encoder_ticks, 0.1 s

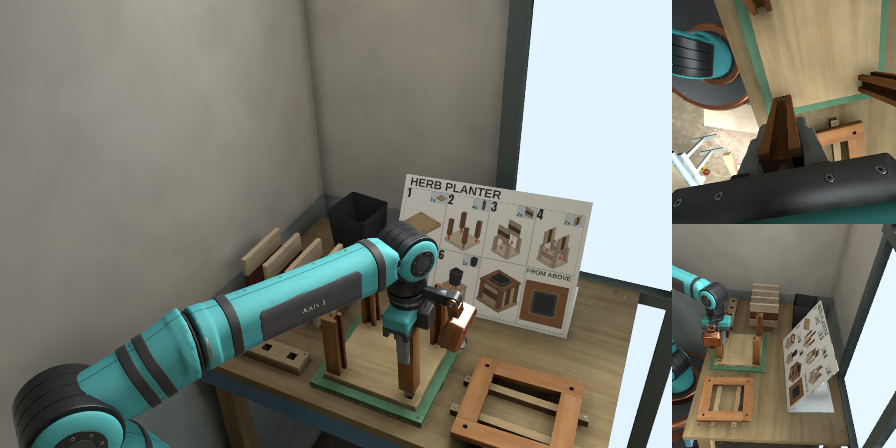R joints 12 -26 118 0 87 62, 384 -68 154, 1 -1 -100, 96 29 1, 32. Camera -233 -598 958, 56 63 -54, 71 -70 -8
2183,1750,3395,2046,3040,2748,32

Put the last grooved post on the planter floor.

2183,1749,3404,2046,3032,2748,22
